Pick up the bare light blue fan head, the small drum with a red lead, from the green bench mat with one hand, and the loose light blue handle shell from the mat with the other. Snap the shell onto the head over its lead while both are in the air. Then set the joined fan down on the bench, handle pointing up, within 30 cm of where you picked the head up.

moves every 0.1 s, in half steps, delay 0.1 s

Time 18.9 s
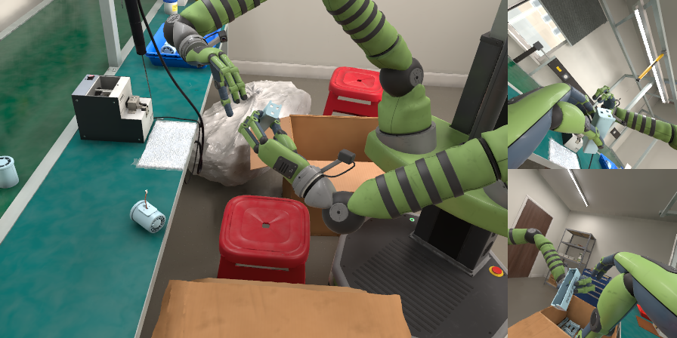C537 R494621464544570443515432428114t515477642i523606644m506605643e545571547 L514623453483493598592534518025t515478648i523438643m505438643e630595404

R436546494528532481500
R435548492528532481500
R435546492529532483500
R435546492529532483500
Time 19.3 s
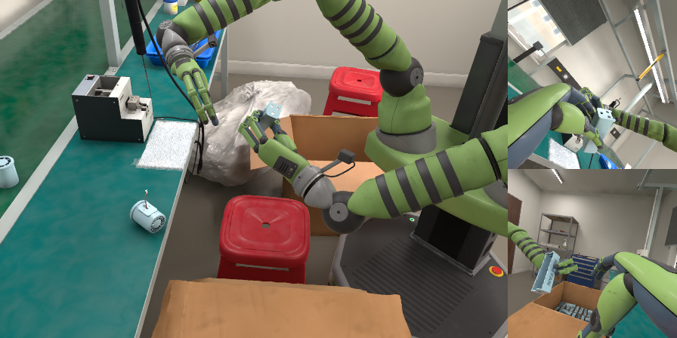C537 R482630463542573447493445417114t515477642i523606644m506605643e541575544 L514623453483493598592534518024t514478648i523438643m505438644e630595404

R434546493529532483500
R434548493527532482500 Li499512496
R432548492527534482500
R432548492527534482500
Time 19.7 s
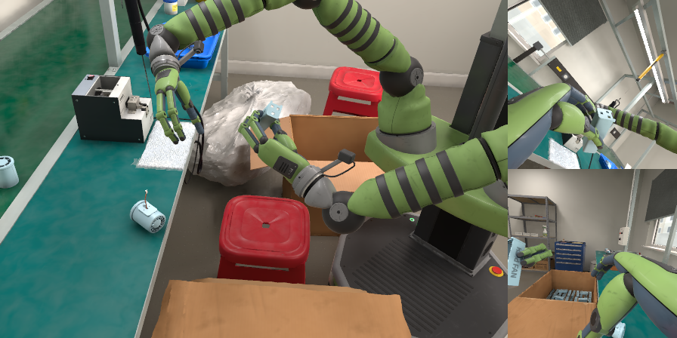C537 R470639462541577452471461412114t515477642i523606644m506605643e538580539 L514623453483493598592534518024t514478648i523438643m505438644e630595404

R430554487529534483500
R429566482530532481500
R429578473527530482500
R430590466526528484500
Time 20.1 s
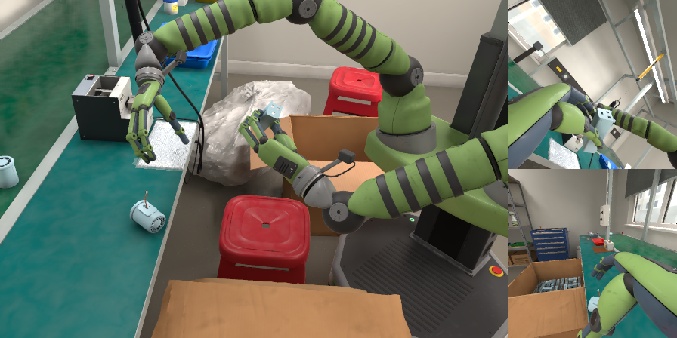C537 R458648460542580457451480415114t515477642i523606644m506605643e534588532 L514623453483493598592534518024t513478648i523438644m505438644e630595404

R436592463522526487500
R445584463518520491500
R462564469512514495500
R480536483506508496500
